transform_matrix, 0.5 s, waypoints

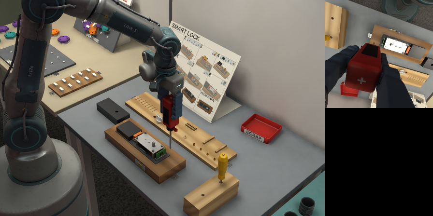R 394 -262 274, 0 0 -100, 18 98 0, 41. Camera -527 -959 1158, 63 49 -61, 61 -79 -1
matrix: -0.983 0.182 -0.005 0.394 0.182 0.983 -0.002 -0.262 0.005 -0.002 -1.000 0.274; gripper: 0.041

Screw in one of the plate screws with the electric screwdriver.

matrix: -0.983 0.182 -0.002 0.417 0.182 0.983 0.006 -0.207 0.003 0.005 -1.000 0.255; gripper: 0.032
